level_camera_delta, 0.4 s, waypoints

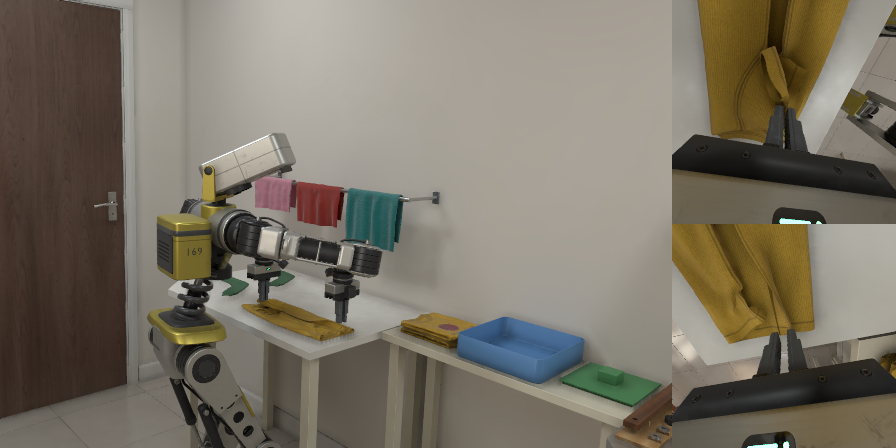R 39 595 1827, 0 100 0, 72 0 69, 11. L -229 588 2004, 0 100 0, -72 0 -69, 4. Base. Camera 649, 1 16 99, 100 -4 0

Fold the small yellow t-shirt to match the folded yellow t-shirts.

R500500500 L505496504500500500499 B500500500
